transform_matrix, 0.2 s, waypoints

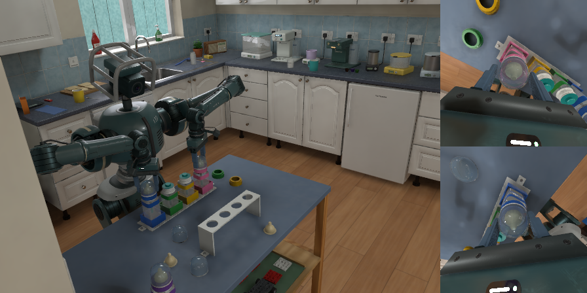R 280 -141 156, -6 8 -100, -75 -66 -1, 58. L 277 145 146, 1 0 -100, 33 -94 0, 66. Base. Camera 1285 -835 867, -61 67 -42, 76 65 -6
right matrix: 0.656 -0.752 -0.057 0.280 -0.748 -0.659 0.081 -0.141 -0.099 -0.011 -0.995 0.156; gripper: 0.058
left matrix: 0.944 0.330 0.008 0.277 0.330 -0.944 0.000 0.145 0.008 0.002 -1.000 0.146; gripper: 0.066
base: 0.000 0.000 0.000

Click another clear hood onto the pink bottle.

right matrix: 0.654 -0.754 -0.063 0.280 -0.750 -0.657 0.080 -0.142 -0.102 -0.005 -0.995 0.157; gripper: 0.049
left matrix: 0.850 -0.527 0.005 0.278 -0.527 -0.850 -0.007 0.145 0.008 0.003 -1.000 0.143; gripper: 0.055
